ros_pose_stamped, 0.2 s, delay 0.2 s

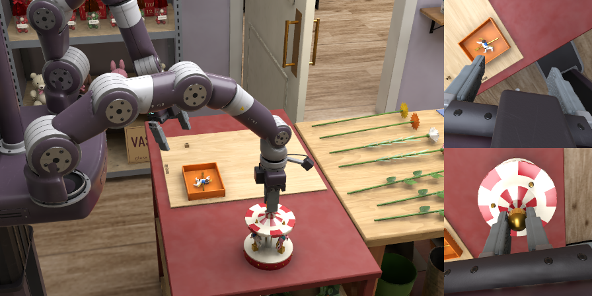R 570 -76 182, 1 0 -100, -3 -100 0, 25. L 338 141 283, 28 -5 -96, -65 -74 -16, 94. Base. Camera 253 -1186 1093, 14 83 -54, 99 -16 1
right_pose: {position: {x: 0.5704, y: -0.0757, z: 0.1821}, orientation: {x: 1.000, y: -0.014, z: 0.003, w: 0.001}}
right_gripper: {position: 0.0253}
left_pose: {position: {x: 0.3378, y: 0.1411, z: 0.2834}, orientation: {x: -0.922, y: 0.359, z: -0.141, w: 0.030}}
left_gripper: {position: 0.0940}
base: {forward: 0.0000, left: 0.0000, turn_left: 0.000}

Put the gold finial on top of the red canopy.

right_pose: {position: {x: 0.5695, y: -0.0752, z: 0.1781}, orientation: {x: 1.000, y: -0.005, z: 0.004, w: -0.004}}
right_gripper: {position: 0.0004}
left_pose: {position: {x: 0.3378, y: 0.1410, z: 0.2834}, orientation: {x: -0.922, y: 0.359, z: -0.141, w: 0.030}}
